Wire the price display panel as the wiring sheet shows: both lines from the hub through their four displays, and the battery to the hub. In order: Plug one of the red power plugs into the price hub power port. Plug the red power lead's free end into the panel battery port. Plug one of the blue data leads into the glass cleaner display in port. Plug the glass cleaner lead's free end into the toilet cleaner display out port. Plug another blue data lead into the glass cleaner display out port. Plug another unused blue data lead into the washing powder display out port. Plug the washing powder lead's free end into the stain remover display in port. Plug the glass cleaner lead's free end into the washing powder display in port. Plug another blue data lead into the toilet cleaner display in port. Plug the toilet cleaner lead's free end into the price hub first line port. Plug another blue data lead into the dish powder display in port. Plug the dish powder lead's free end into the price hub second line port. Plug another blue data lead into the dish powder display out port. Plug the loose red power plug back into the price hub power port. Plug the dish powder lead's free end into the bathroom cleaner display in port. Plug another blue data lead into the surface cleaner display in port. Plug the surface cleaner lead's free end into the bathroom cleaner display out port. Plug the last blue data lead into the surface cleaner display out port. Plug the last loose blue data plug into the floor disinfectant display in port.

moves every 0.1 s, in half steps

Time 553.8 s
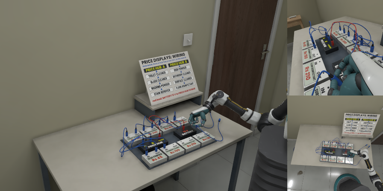C525 R579705589488569429401496513001t519535606i518557608m507545562r490543555l478542550e675691578

R503486464494500501500
R502490468494500501500
R501494476t499507496i502492495m500500501
R501496486
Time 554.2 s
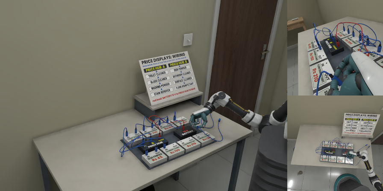C525 R579704583488566426401497513001t518535606i519557608m507545562r490543555l478542550e675693575

R501496493499500502500
hold
hold
hold
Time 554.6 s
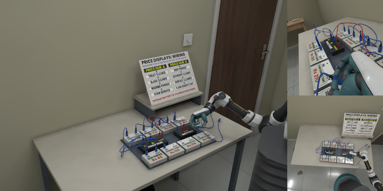C525 R579704582487566426401496513001t517535606i519557607m507545563r490543555l478542550e676693575

hold
R501494498
R503474500504500501500t501506498i501493496
R507450501508498503500i500494496
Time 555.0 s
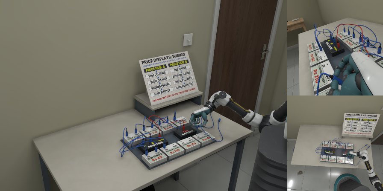C525 R579701582487567427401495513001t517535606i520557607m507545563r490543555l478542550e676693575

R518426506516494505500t501505498
R530416514524490509500i501495497
R535424517528488509500t501506497i501494496
R535444517531488509500t501507497i501493496
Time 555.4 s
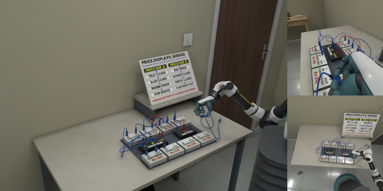C525 R585686586488578439401488505001t517535606i519557607m507545563r490543555l478542550e679689583

R532460520532486508500t501508496i501492495
R530470524532486508500t501509496i502491495
R526480528532486508500t501506498i501494497
R525488533532488508500t501504498i501496497
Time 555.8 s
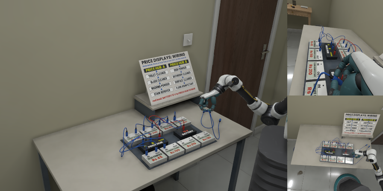C525 R591682593488590458402483492001t517535606i519556607m507545563r490543555l478542550e684685590

R522494540533488506500
R517500544533486506500
R512506550533486506500i501496498
R508512557533486506500
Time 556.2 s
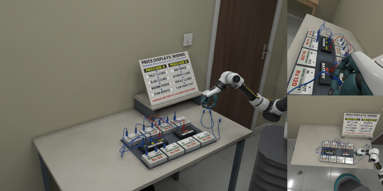C525 R594683602487596476404482480001t518535606i519557607m507545563r490543555l478542550e688681596

R504518567533488506500
R500522571535486504500
R496530573533486506500
R493538576533484506500
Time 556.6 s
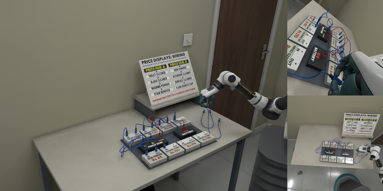C525 R594689620483599500408485464001t518535606i519557607m507545563r490543555l478542550e687679598

R491548577532484505500t500505498i500495498
R486554573533482503500t501506497i501494497
R481562566532480502500t501508496i501493496
R476566560530478504500t501509496i502492496
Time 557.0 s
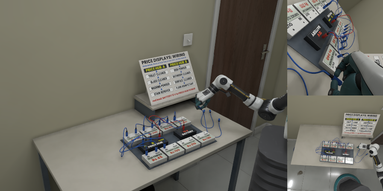C525 R591700635480596517413491451001t518535606i519557607m507545563r490543555l478542550e681679597

R470570548526476503500t501510495i502491495
R469568536523478500500t501511494i502490494
R469554524517482501500
R474540513512488501500t501512494i501489494
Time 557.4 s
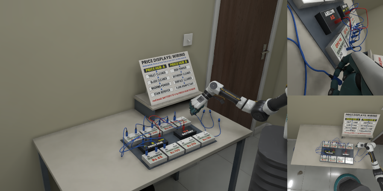C525 R584715644475593529423499437001t518535606i519557607m507545563r490543555l478542550e670679594

R485520506507494501500
R496504499503498500500t501510495i501491495
Rt501506497i501494497
Rt501505498i501495497
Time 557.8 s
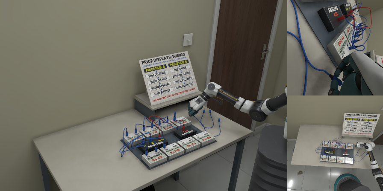C525 R583717645475592530424500435001t518535606i519557608m507545563r490543555l478542550e667679593

hold
hold
R498506499
R497518498
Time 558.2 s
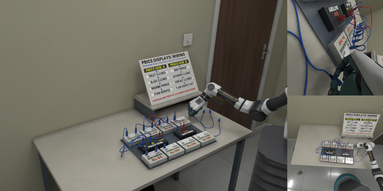C525 R582718645475592530424500435001t518535607i519557608m507545563r490543555l478542550e667679593

R497522498
R500518497
R501512498
R502508497t500505498
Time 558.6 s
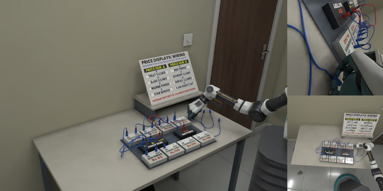C525 R582722645475592530424500435001t518535607i519557608m507545563r490543555l478542550e666679592

Rt500502499i500498499
Rt500499500i500501500
Rt500497500i500503500
Rt500495500i499504500
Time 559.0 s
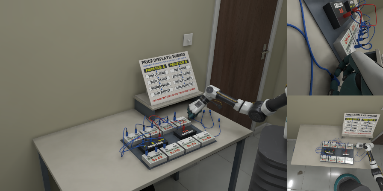C525 R582723645475592530424500435004t518533607i518559608m507545563r490543555l478542550e666680592

Rt500495501i499506500m500499504r500499502l500500502
Rt500498500m500499506r500498506l500499503
Rm500500506r500498504l501498506
Rm500500506r500499507l500499503
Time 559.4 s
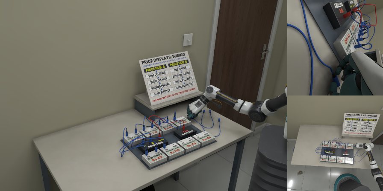C525 R582723645475592530424500435010t518530607i518564608m507544569r490541560l478540555e666680592

R501488498m500499505r500499505l501499505
R501476498r500500504
R500464497498500499500r500500502l501499503
R500454497497500498500m500500501
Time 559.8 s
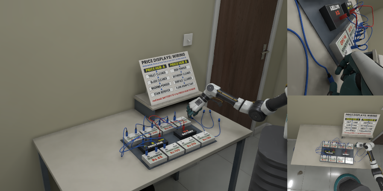C525 R582718645475592529424500435009t518530607i518564608m507543573r490540565l479539559e666679593

R500448497497500498500
R500448497495500496500l500500501
R500462497
hold
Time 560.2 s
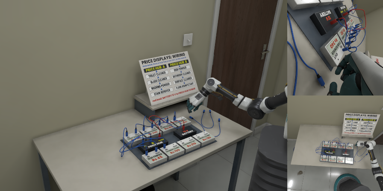C525 R582710645477593527424500436009t518530607i518564608m507543574r490540566l479539560e665676595

hold
hold
hold
hold
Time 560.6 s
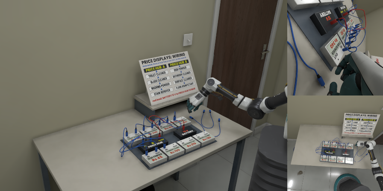C525 R582710645477593527424500435009t518530607i518564608m507543574r490540566l479539560e665676595

hold
hold
hold
R501498496506506502500
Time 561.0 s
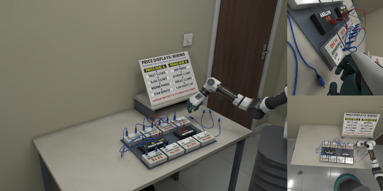C525 R582710645477593527423500436009t518530607i518564608m507543574r490540566l479539560e665676595

R501502496512512507500
R501508496515516510500
R500510497518518509500
R498512496518520509500
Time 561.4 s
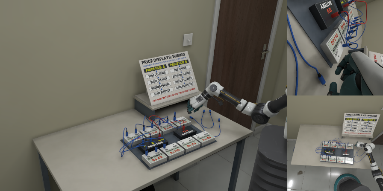C525 R582712645476589539417502444009t518530607i518564608m507543574r490540566l479539560e670682591

R498512496517520511500
R501512496517520511500
R501514496520520510500
R501514496518518509500
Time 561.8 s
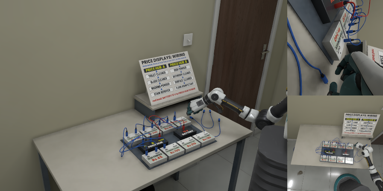C525 R582715646476580554409501458009t518530607i518564608m507543574r490540566l479539560e673688583

R499516494514516508500
R500522497509510505500
R501528498506504502500
R501524498
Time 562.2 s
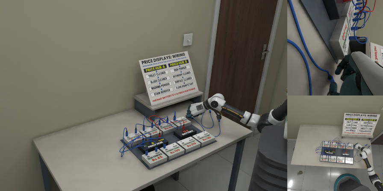C525 R582720646477577560407501464009t518530607i518564608m507543574r490540566l479539560e674691577

R500516497
R500508497
R500506497
hold
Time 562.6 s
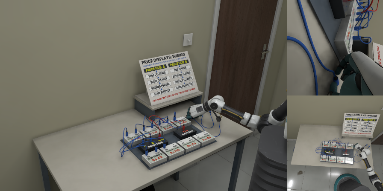C525 R581723646477576560407501464009t518530606i518564608m507543574r490540566l479539560e674692576

hold
Rt500505500i501495500
hold
hold
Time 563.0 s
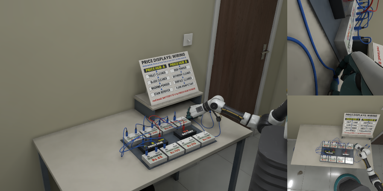C525 R581723646477576560407500464004t517533606i518561608m507543574r490540566l479539560e674692576

Ri500495500
Rt500501500
Rt500499499i500499499
Rt501504497i501496497m500500498r500500498l500500498
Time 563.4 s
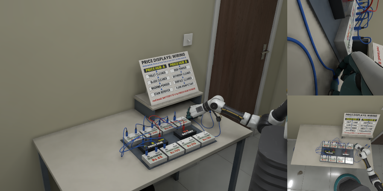C525 R581723646477576560407500464002t517534606i518559607m507543574r490540566l479539560e674692576

Rt502508495i502492495m500500497r500500497
Rt502509495i502491495m500500497l501500497
R502490497t501507496i501492496m500500497r500500497
R502482497t501508496i501491496m500500497r500500497l501501497
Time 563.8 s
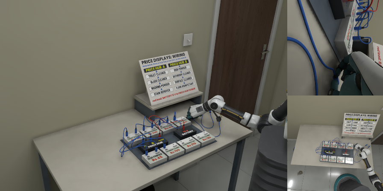C525 R582722646477577560407501464001t518534605i518558607m507543570r490540562l479539556e674692577

R501468498t500507497i501493497m500500497r500500497
R501458498t500503498i501497498m500500497r500500497l500500498
R500446497t500502499i501498499m500500497r500500497l500500498
R500442497i500498499m500500497l500500498
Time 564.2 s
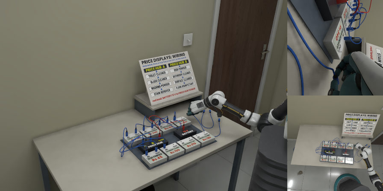C525 R582715646477576560407501464001t518535605i519558607m507543566r491540559l479540554e674691578

R500460497t500504499i500495499m500500497r499501498l500501498
Rm500501498
R501496498
Rt500506498i501495498m500501499r500501499l500501499
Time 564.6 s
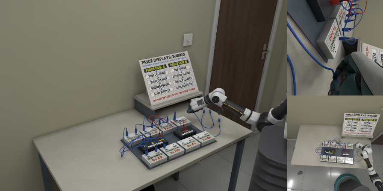C525 R582711646477576560407501464002t518534606i518557608m507544563r490541557l479541552e674690579

hold
hold
R502476494r500502499
R503452490
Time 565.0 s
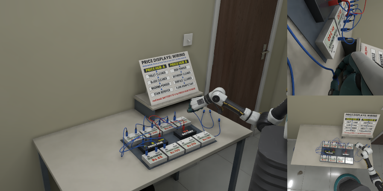C525 R582708645477576560407500464002t517535606i519557608m507545563r490543556l478542551e674690579

R504426482
R504412475498500499500
R503406464491502498500t501506497i501494497
R501408457483504499500t501507496i501493496
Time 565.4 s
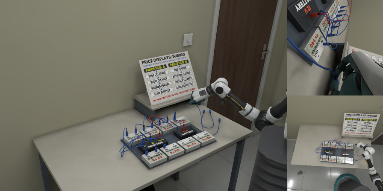C525 R582691640478579558406500465002t517535606i518557608m507545563r490543556l478542551e672688582

R500420452476506499500t501509496i502492496
R500428452471506498500t501510495i502491495
R499442453467506497500t501511495i502490494
R499452456467508497500t501512494i501488493
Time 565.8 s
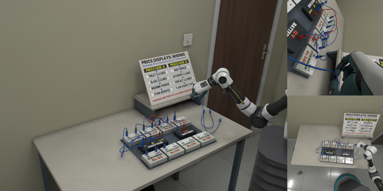C525 R582678630481589541405494470001t517535606i519557608m507545563r490543556l478542551e665685585

R499460459467508497500
R497466459466508498500t501508496i502492496
R497472462466508498500t501505497i501494497
R498476463466506498500
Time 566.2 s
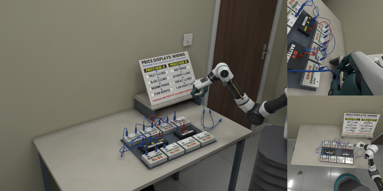C525 R582673621485597519403489477002t518534606i518557608m507545563r490543556l478542551e661681587

R498480463467506497500
R497482465467508497500
R497486465467508497500
R497490465467508500500
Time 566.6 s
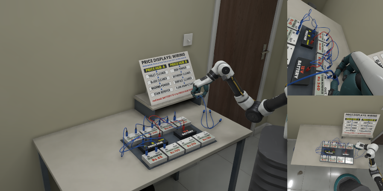C525 R581670613487599497402487485002t518534606i518557608m507545563r490543556l478542551e660679590

R497492465467506500500
R498494468467506497500
R498496468467508497500
R496498466467508500500
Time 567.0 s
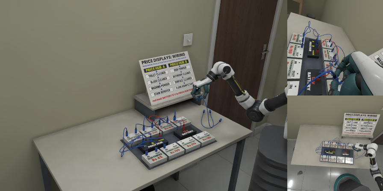C525 R581670606488596474401486494002t518534606i518557608m507545563r490543556l478542551e662678591

R497502465467508500500
R499506466467506497500
R496508466468506498500
R496512466468508498500
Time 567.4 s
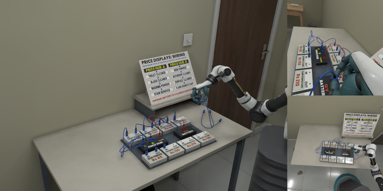C525 R580671599487587453401487502002t518534606i518557608m507545563r490543556l478542551e666680591

R497516465467508500500
R497522462466508498500
R497534459468508498500
R495548455471506498500
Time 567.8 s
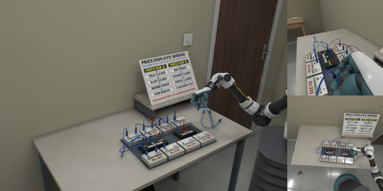C525 R579676591486576437401490510002t518534606i518557608m507545563r490543556l478542551e671684588

R494564452478504498500
R493576457487504500500
R496578466
R499574476
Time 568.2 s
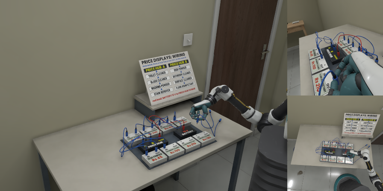C525 R578693582484569429401491513002t518534606i518557608m507545563r490543556l478542551e674691578

R500558487
R501544493
R500524497
hold
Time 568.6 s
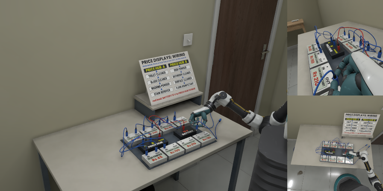C525 R578701581484569429401491513002t518534606i518557608m507545563r490543556l478542551e675693574

hold
hold
hold
R502506497501500498500
R505518497
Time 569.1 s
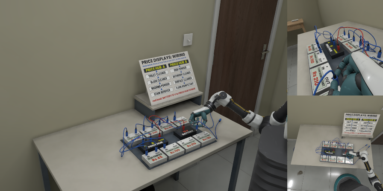C525 R578702582484569429401491513002t518534606i518557608m507545563r490543556l478542551e675693573

R505524497
R504522498
R502516497
R501512496
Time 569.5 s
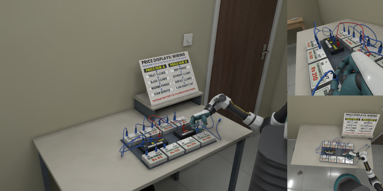C525 R579706581485569429401492513002t518534606i518557608m507545563r490543556l478542551e677694572

R500510497
R500508497
R501506498
R501504498
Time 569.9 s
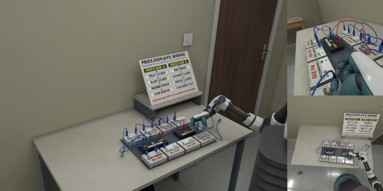C525 R579709581485569429401492513002t518534606i518557608m507545563r490543556l478542551e677694572

R501502498
hold
hold
R500498497504500495500t500507498i501493496r500500501
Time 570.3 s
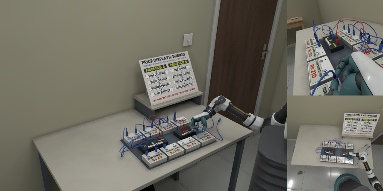C525 R579710581485569429401492513002t518534606i518557608m507545563r490543556l478542551e677694572

R500498500508500493500t501511495i502489493m500500501
R500502500509500495500t501513494i503488492
R501504498510500497500i503487492
R501508498508500499500t501514493i503486491m500500499r500500499
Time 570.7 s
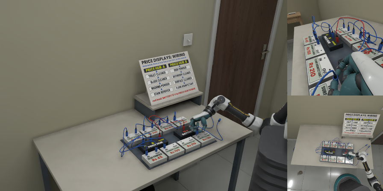C525 R579710582487573433401494513002t518534606i518557608m507545564r490543556l478542551e675695570

R503512500t501517491i503484489
R503520500t501520489i504482487
R503522500t502522487i504480485
R503526500t502524484i504478483
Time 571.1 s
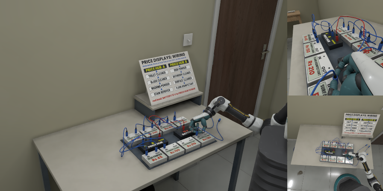C525 R579712582486575435401493513001t519535606i519557607m507545562r490543556l478542551e675695569

R503528500500500497500t502526482i505476481
R503522500
Ri505476483
R506520499
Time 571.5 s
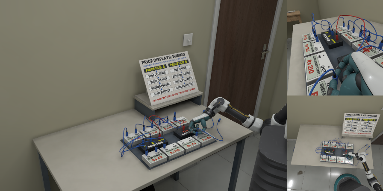C525 R578714582486575435401493513001t521535606i519557607m507545562r490543556l478542551e675695569

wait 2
R504518498
R502510497
R502502497
R502498497
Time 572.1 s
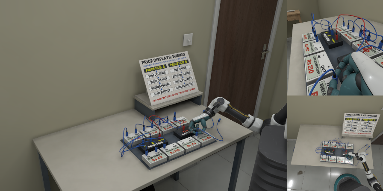C525 R578713582487575435401494513001t520535607i519557608m507545562r490543556l478542551e675695569

R502496497
Rt501526480i505476481
R501496496t501521486i504481487
Rt500507496i501492496
Rt500499500i500501500
Rt500496500i500503500
Rt501494501i500505500
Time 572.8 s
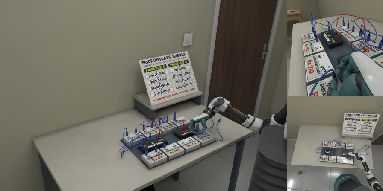C525 R579713582487575435401494513003t520534607i518559608m507545562r490543556l478542551e675695569

Rt499494500i499506500m500499505r500498504l500498504
Rt498497500m500499506l500499503
Rt498500499m500501507r500498507l501498506
R500496500t498501499m499500506r500500504
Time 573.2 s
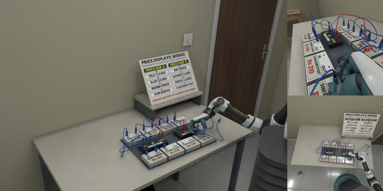C525 R579713582487575435401495513011t519529607i518565608m507544568r490541559l478540554e675695569

R502488507i500499500m499500505r500500504l500500503
R504478514l500500502
R505464522m500500502r500500502l500500502
R506460525
